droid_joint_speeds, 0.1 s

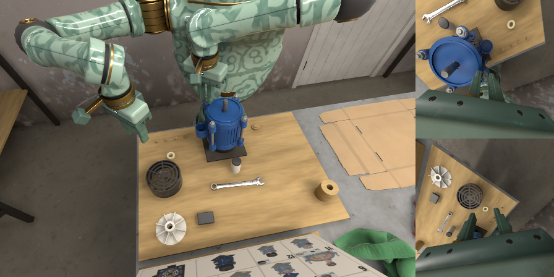R joints 108 60 -86 114 -123 122 50, 445 -280 1034, 0 1 -100, -61 -79 0, 40. L joints 127 -5 -99 106 -91 86 -132, 311 -93 1017, 1 0 -100, -53 -85 0, 16. Torso joints 285. Base. Camera 800 -112 1483, -59 2 -81, 7 100 -2

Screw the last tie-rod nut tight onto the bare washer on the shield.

[-0.29, -0.01, 0.05, 0.31, -0.05, -0.23, 0.43, 0.63, 0.26, 0.18, 0.22, 0.00, 0.20, 0.28, -0.25, 0.85, 0.000, 0.000, 0.000, 0.00]
